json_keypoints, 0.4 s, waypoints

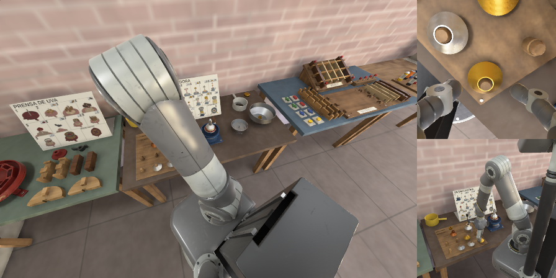R 410 -52 59, 1 -3 -100, 45 -89 3, 62, tips 0 -44 176, 30 123 159, 0 41 178, -30 124 157. Base. Camera -5 108 792, 45 -39 -80, -65 -76 0
{"arm": {"points": [407.8, -48.7, 179.4, 391.2, -15.5, 58.2, 427.9, -88.8, 60.8], "thumb": [0.0, -43.9, 176.0], "index": [30.3, 122.8, 158.8], "middle": [0.0, 41.4, 178.0], "ring": [-30.3, 124.0, 157.4]}, "base": [0.0, 0.0, 0.000]}

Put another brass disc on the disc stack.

{"arm": {"points": [407.4, -49.1, 143.4, 390.7, -15.5, 22.2, 427.6, -89.4, 24.8], "thumb": [0.0, -43.9, 176.1], "index": [30.3, 125.3, 156.3], "middle": [0.0, 41.7, 178.1], "ring": [-30.3, 124.3, 157.2]}, "base": [0.1, 0.0, 0.000]}
